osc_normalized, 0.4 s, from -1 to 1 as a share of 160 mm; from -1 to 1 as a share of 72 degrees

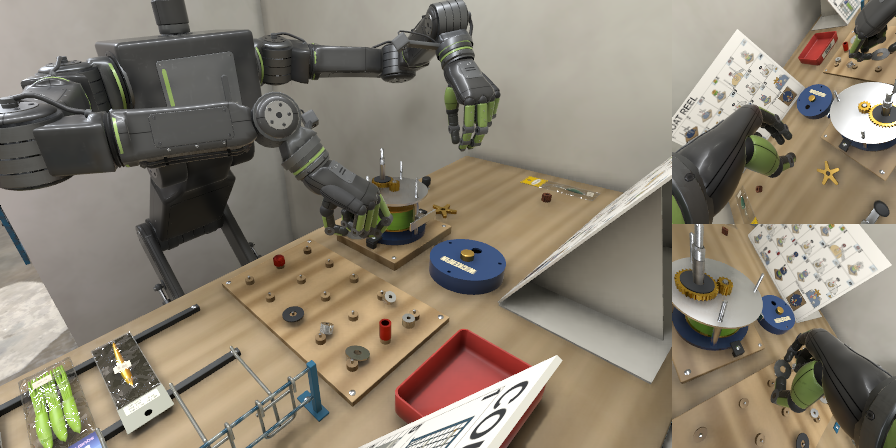R 532 17 79, 0 1 -100, 82 57 1, 14, tips 17 26 107, 18 66 108, 6 44 64, -10 42 57, -22 41 52. L 536 291 172, 0 1 -100, -91 42 1, 20, tips 15 -29 124, 24 -64 125, 6 -64 125, -10 -40 66, -21 -39 60. Base. Camera 919 -343 408, -67 55 -49, 66 75 -7

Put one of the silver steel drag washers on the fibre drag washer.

[-0.131, 0.252, 0.485, 0.000, 0.000, 0.000, 1.00, 0.000, 0.000, 0.000, 0.000, 0.000, 0.000, 0.000, 0.000, 0.000, 0.000, 0.000, 0.000, 0.000, 0.000, 0.000, 0.000, 0.000, 0.000, 0.000, 0.000, 0.000, 0.58, 0.000, 0.000, 0.000, 0.000, 0.000, 0.000, 0.000, 0.000, 0.000, 0.000, 0.000, 0.000, 0.000, 0.000, 0.000, 0.000, 0.000, 0.000]
